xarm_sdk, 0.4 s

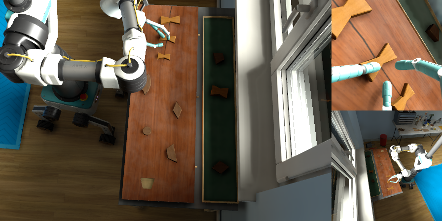R 491 163 52, 68 4 -73, 40 -85 33, 30, tips 0 -19 198, 19 11 199, -19 12 200. Base. Camera 660 -573 1377, -6 30 -95, 98 22 0
arm.set_servo_cartesian([491.1, 163.4, 52.2, 155.7, -36.8, 40.5])
arm.set_gripper_position(144)
arm.move_thumb(0.0, -18.8, 198.1)
arm.move_index(19.4, 10.9, 199.2)
arm.move_middle(-19.5, 11.7, 199.9)
base.move(0.0, 0.0, 0.0)

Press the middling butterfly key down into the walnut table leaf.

arm.set_servo_cartesian([492.4, 160.9, 64.3, 155.3, -36.1, 40.7])
arm.set_gripper_position(296)
arm.move_thumb(0.0, -44.4, 200.2)
arm.move_index(31.9, 18.3, 199.3)
arm.move_middle(-31.7, 17.8, 199.6)
base.move(-0.1, 0.0, 0.0)
